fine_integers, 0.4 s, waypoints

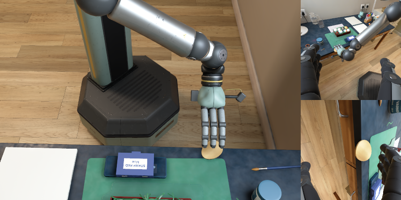R 594 -190 672, 46 -49 -74, 50 -55 67, 126, tips 0 -94 133, 23 70 147, 0 69 146, -23 69 146. L 469 69 1056, 11 -87 -49, -99 -15 5, 126, tips 0 76 145, 23 -74 147, 0 -74 147, -23 -74 147. Camera 781 -625 1418, -43 43 -79, 71 70 0
59374,-19037,67206,22732,8821,3481,12610,0,-9438,13255,2303,6961,14659,0,6889,14636,-2303,6874,14617,46935,6885,105570,17167,-14354,9650,12610,0,7576,14485,2303,-7410,14652,0,-7410,14652,-2303,-7410,14652

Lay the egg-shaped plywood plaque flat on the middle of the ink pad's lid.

59518,-19229,67458,21893,9239,4208,10967,0,-6461,14491,2303,6013,14680,0,5940,14637,-2303,5907,14619,46942,6869,105560,17168,-14366,9655,12610,0,7576,14485,2303,-7410,14652,0,-7410,14652,-2303,-7410,14652
